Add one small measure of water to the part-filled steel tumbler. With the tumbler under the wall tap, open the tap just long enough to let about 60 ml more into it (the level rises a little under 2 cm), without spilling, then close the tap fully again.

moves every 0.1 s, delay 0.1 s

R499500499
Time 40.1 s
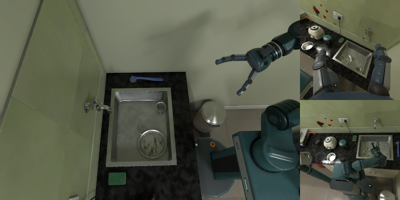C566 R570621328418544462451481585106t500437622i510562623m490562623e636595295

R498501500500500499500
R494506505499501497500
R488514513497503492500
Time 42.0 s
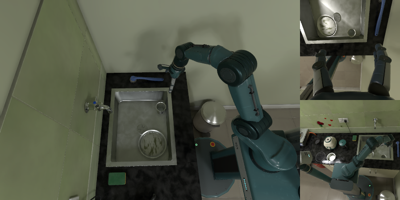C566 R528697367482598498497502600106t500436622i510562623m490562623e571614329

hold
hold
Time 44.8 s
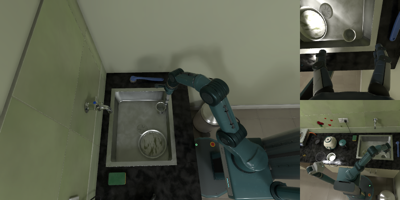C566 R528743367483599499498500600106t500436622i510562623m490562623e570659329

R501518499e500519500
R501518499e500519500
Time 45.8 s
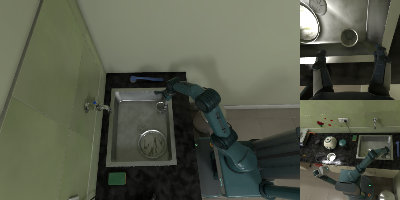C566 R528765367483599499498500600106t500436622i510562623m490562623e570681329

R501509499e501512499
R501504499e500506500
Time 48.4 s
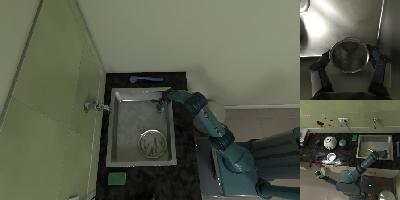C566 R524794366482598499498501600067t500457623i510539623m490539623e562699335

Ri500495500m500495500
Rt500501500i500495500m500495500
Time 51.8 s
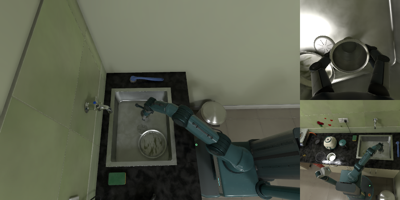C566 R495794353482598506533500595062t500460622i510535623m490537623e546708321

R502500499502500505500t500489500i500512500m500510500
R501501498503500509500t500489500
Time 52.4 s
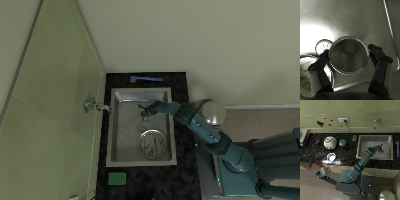C566 R495794352462592512533501595084t500448622i510547623m490547623e550701323

R501501502504500509500
R503501501503500509500
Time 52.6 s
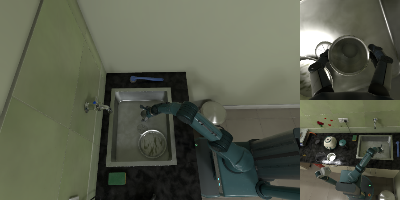C566 R495795353456588515533500595081t500451622i510547623m490547623e554701325

R504501499502500509500
R502501497503500509500
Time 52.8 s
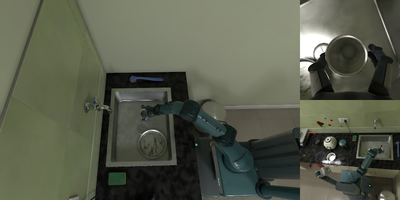C566 R496795354450585518533500594081t500452622i510547623m490547623e560705327

R500501497502500508500
R500500497501499506500
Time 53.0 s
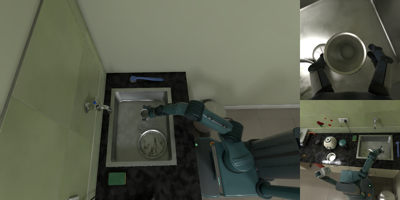C566 R496796353445581520533499594081t500452622i510547623m490547623e565709327

R500499498501499504500
hold
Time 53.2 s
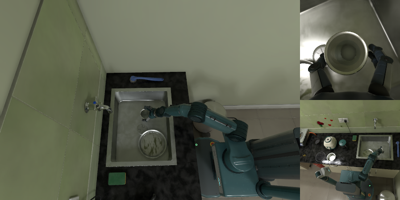C566 R496796353442579520533500594081t500452622i510547623m490547623e568711326

hold
hold
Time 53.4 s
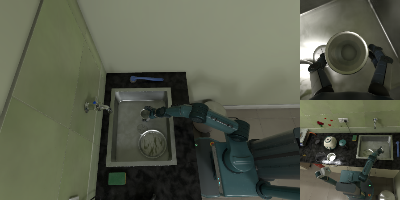C566 R496796353442579520533500594081t500452622i510547623m490547623e569712326

R501500499t500504500i500496500m500495500
R501500499
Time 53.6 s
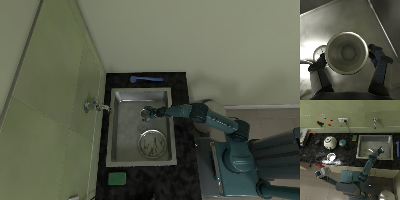C566 R496796353442579520533500594081t500452622i510547623m490547623e569712326

Rt500504500i500496500m500495500
Rt500503500i500496500m500495500
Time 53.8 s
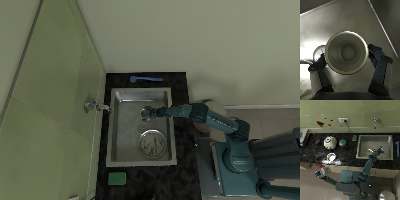C566 R496796353441579520533500595074t500455622i510544623m490543623e569712326

Ri500496500m500495500
Rt500502500i500496500m500495500
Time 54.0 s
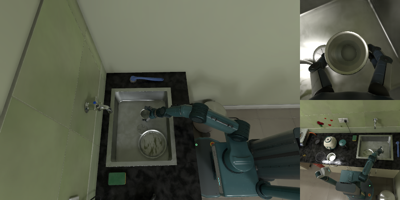C566 R496796353441579520533500595071t500456622i510543623m490541623e569712326

Rt500503500i500495500m500495500
Rt500504500i500495500m500495500
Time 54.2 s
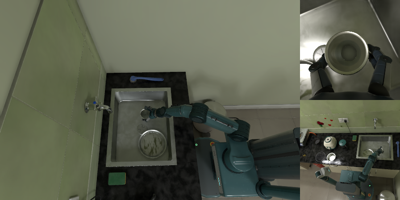C566 R496796353441579520533500595068t500457622i510540623m490538623e569712326

Rt500499500i500495500m500495500
Ri500495500m500495500
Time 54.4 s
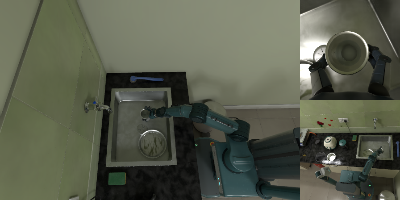C566 R496796353441579520533500595063t500458622i510537623m490535623e569712326

Ri500495500m500495500
Ri500495500m500495500
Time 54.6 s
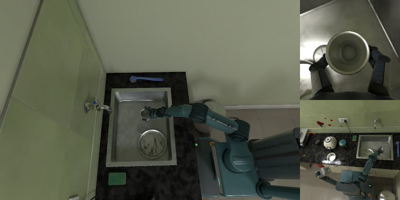C566 R496796353441579520533500595062t500457622i510535623m490533623e569712326

Ri500495500m500499500
Ri500495500
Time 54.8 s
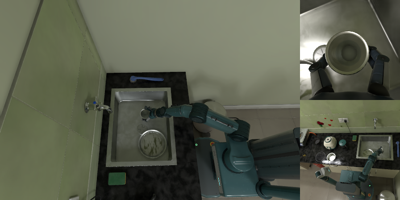C566 R496796353441579520533500594061t500456622i510532623m490531623e569712326

R500497498i500495500m500501500
R500492498t500505500i500499500m500498500
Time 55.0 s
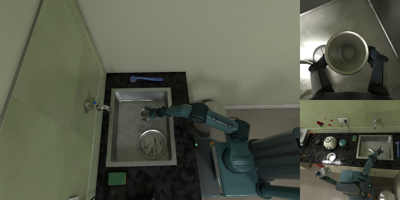C566 R496796353442579520533500595060t500456622i510530623m490532623e569712326

R497486497t500512500i500495499m500494499
R492482494t500517499i500491498m500490498
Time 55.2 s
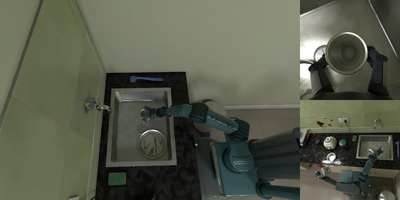C566 R496794353441579520533500595060t500457622i510531624m490532623e568709326

R484483490t500517499i500487497m500488498
R476489486t500516499i500486497m500487498
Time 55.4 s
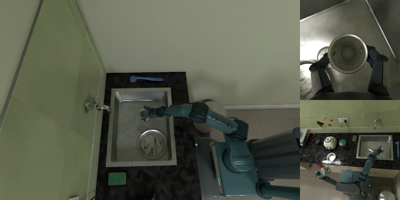C566 R493790351441578520533500595057t500459622i510531623m490531623e565706325

R470495483
R468498482m500487498
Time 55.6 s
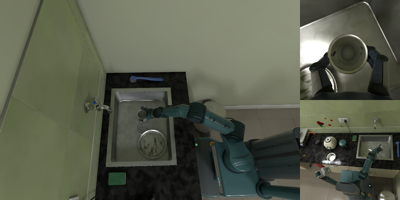C566 R487789348442579520533500595057t500459622i510530623m490531623e558704322

R469499482
R470499482
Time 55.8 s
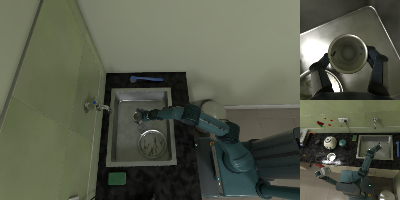C566 R480789344442579520533500595057t500459622i510530623m490531623e551705318

R472498483
R478498486
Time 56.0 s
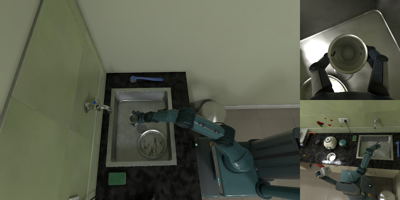C566 R473789341442579520532500595057t500459622i510530623m490531623e544705313

R483498489
R486498491
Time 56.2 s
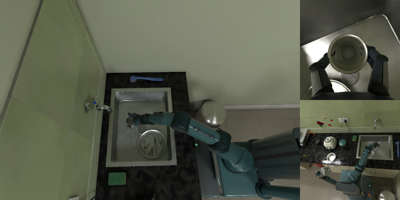C566 R468789338441579520532500595057t500459622i510530623m490531623e540706309

R484499489500500500500
R477500486
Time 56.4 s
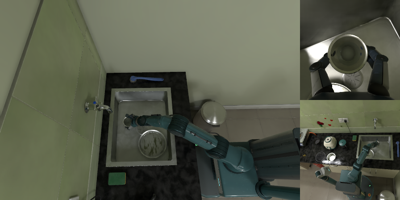C566 R465789336441578520532501595057t500459622i510530623m490531623e538708305

R474502485
R480506489
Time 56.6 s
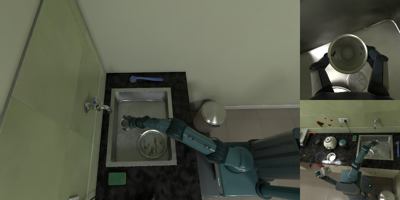C566 R459789332441579519532501595057t500459622i510530623m490531623e536715300

R487509493
R494511496
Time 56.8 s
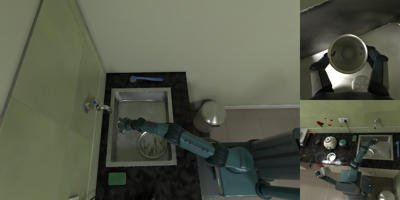C566 R455791330442579520532500595057t500459622i510530623m490531623e534721298

R498510498
R500507499
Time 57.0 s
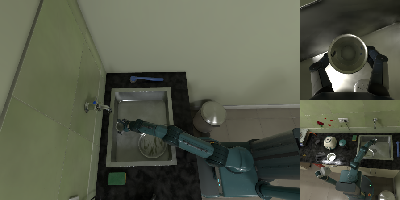C566 R453794329441579520532500595057t500459622i510530623m490531623e534723298

R502507500
R502505501
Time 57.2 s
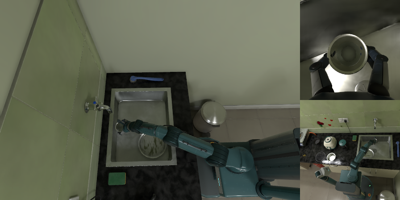C566 R453795329441578520532500595057t500459622i510530623m490531623e534725298

hold
hold
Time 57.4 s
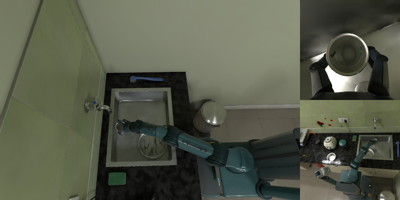C566 R453795329441578520532500595056t500460622i510529623m490531623e534725298

hold
hold
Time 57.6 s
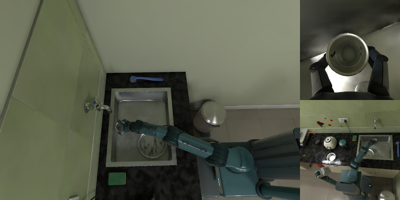C566 R453795329441578520532500595056t500460622i510529623m490531623e534725298

Rt500508500i500494499m500493499
Rt500501500i500499500m500499500
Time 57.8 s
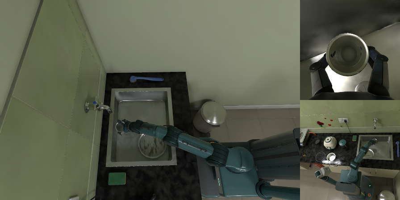C566 R453795329441578520532500595056t500459622i510529623m490531623e534725298

R502501500t500498500i500502500m500502500
R503500500t500497500i500503500m500503500
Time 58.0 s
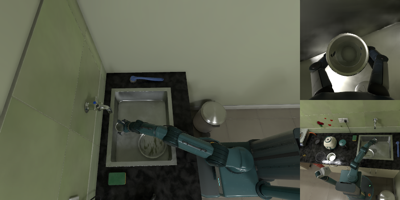C566 R453795329441578520532500595058t500458622i510530623m490532623e534725298

R503499500t500497500i500504500m500504500
R503497500t500493500i500512500m500511500
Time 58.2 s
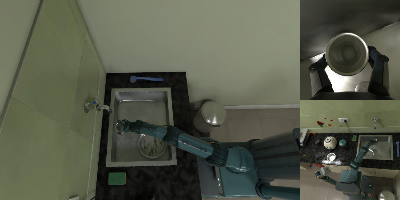C566 R453796329441579520532500595061t500456622i510532623m490533623e534724298

R504494499t500487500i500518500m500517500
R505490498t500491500
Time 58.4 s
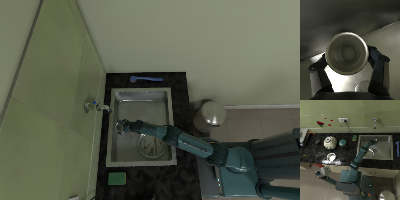C566 R454795329441579520532500595071t500453622i510538623m490539623e534722298

R508481497t500497500
R512473496t500502500
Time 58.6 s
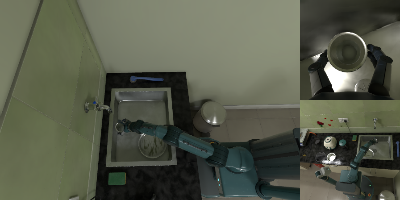C566 R455792329441578520532500595088t500446622i510548623m490548623e535717297

R516463495
R519457494
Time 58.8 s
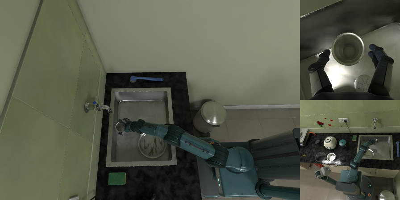C566 R457786328441578520532500595087t500448622i510550623m490550623e536708296

R518461495
R514469496
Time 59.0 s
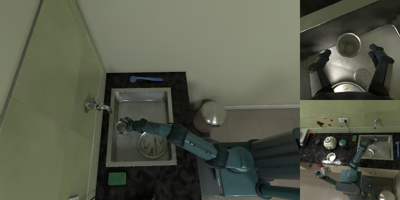C566 R461776326441578520532500595087t500449622i510550623m490550623e540699294

R510479498500500499500
R507486499
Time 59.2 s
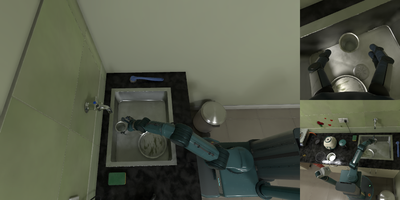C566 R464770326441578520532500595087t500449622i510550623m490550623e542694293

R504493499
hold
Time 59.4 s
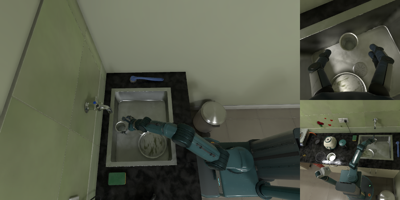C566 R465768325442579520532500595087t500449622i510550623m490550623e543693293

hold
hold
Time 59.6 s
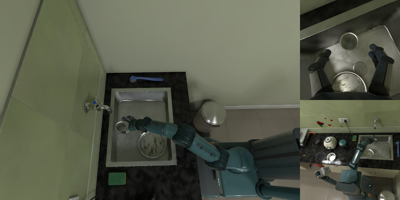C566 R465768325442579520532500595087t500449622i510550623m490550623e543693293

hold
R501499501
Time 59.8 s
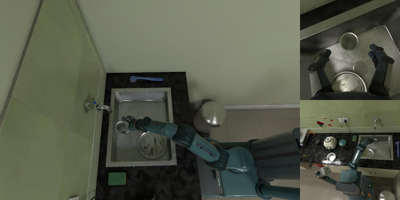C566 R465768325442579520532500595087t500449622i510550623m490550623e543693293

hold
R501500501
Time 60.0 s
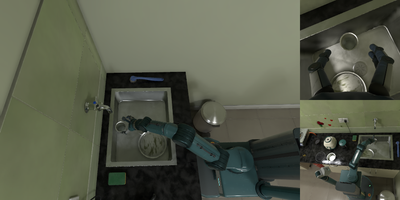C566 R465768325442579520532500595087t500449622i510550623m490550623e543693293

hold
hold
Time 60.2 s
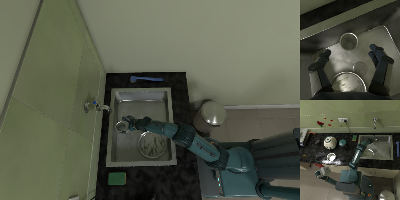C566 R465768325442579520532500595087t500449622i510550623m490550623e543693293

hold
R502489500504497501500t500510500i500491500m500491500
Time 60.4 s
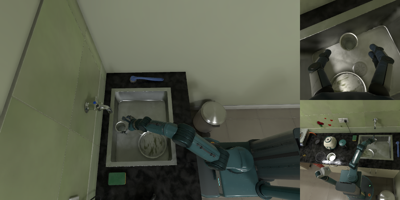C566 R465768325442579520532500595087t500449622i510550623m490550623e543693293

R503477500508494503500t500513500i500488500m500488500
R503467500511492504500t500512500i500488500m500488500
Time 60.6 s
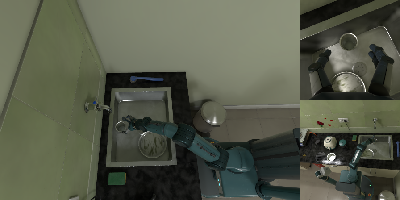C566 R465765325440577521529496596079t500453622i510546623m490547623e545690292

R503461501513491505500i500488500m500488500
R503459500514490505500t500503500i500488500m500488500
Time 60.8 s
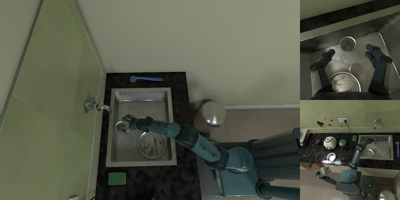C566 R465757326436573524523488597064t500460622i510539623m490539623e548685290

R504459501514489504500t500503500i500488500m500488500
R503459501514489505500t500506500i500495500m500495500
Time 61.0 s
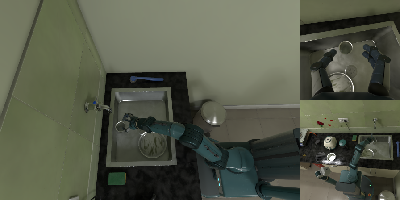C566 R466748325432568527516479596056t500462622i510532623m490532623e552680290

R503459501514490505500t500508500i500496500m500495500
R503459501514490505500t500510500
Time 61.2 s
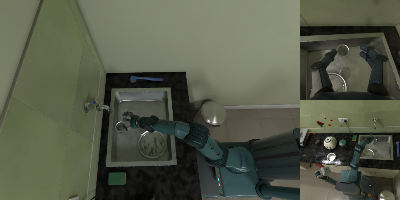C566 R466738326427562528510468594049t500465622i510528623m490528623e556676290

R503459501514489505500t500502500i500496500m500496500
R502458501514489505500t500502500i500499500m500499500
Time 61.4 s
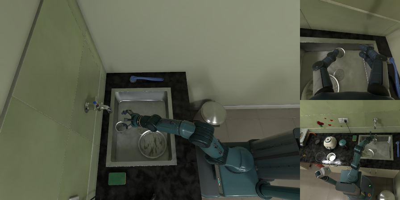C566 R467729326423556529504458591042t500470622i510527623m490527623e561673291

R501458501514489505500t500504499i500497499m500497499
R499459501514489505500t500509498i500494499m500494499
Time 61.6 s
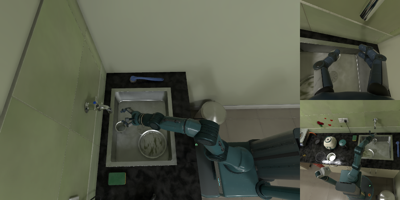C566 R467720326418550528498449586041t500470622i510526623m490525623e565671292

R498459501514489505500t500501500i500499500m500499500
R496459501514489505500t500499501i500502501m500502501
